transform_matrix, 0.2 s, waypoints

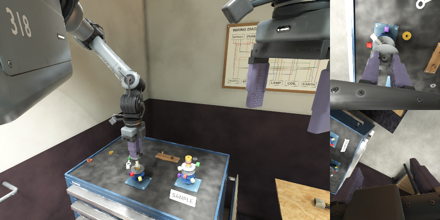R 387 -65 455, 0 0 -100, 0 -100 0, 94. L 215 385 148, 0 0 -100, 70 71 0, 24. Base. Camera 149 -244 542, 28 90 -33, 95 -31 -3
right matrix: 1.000 0.000 0.000 0.387 0.000 -1.000 -0.001 -0.065 0.000 0.001 -1.000 0.455; gripper: 0.094
left matrix: -0.710 0.704 -0.003 0.215 0.704 0.710 0.001 0.385 0.003 -0.002 -1.000 0.148; gripper: 0.024
base: 0.000 0.000 0.000

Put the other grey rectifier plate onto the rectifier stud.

right matrix: 1.000 0.000 0.000 0.387 0.000 -1.000 0.000 -0.064 0.000 0.000 -1.000 0.455
left matrix: -0.710 0.704 -0.001 0.216 0.704 0.710 0.000 0.382 0.000 -0.001 -1.000 0.145; gripper: 0.000
